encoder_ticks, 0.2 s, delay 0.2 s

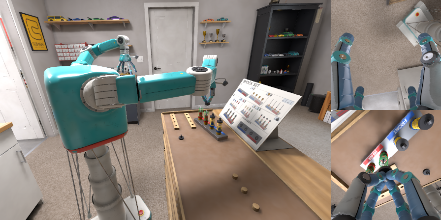R joints 83 42 -61 61 -95 100 55, 587 -246 1044, -1 -1 -100, -94 34 1, 1, tips 0 -7 122, 10 0 123, 0 7 123, -10 0 123. L joints 97 86 -66 114 -63 103 -37, 369 329 1179, -1 0 -100, 0 -100 0, 126, tips 0 73 123, 73 0 123, 0 -73 123, -73 0 123. Torso joints 470. Base. Camera -101 -763 1327, 55 74 -37, 79 -61 -4
2996,2525,1359,2741,968,3186,2673,1,0,-7,122,10,0,123,0,7,123,-10,0,123,3156,3025,1294,3341,1333,3218,1629,126,0,73,123,73,0,123,0,-73,123,-73,0,123,470,0,0,2048

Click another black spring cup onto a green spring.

2999,2512,1357,2727,963,3178,2671,0,0,5,115,-11,0,110,0,-13,110,11,0,111,3156,3025,1294,3340,1334,3218,1629,126,0,73,123,73,0,123,0,-73,123,-73,0,123,470,0,0,2048
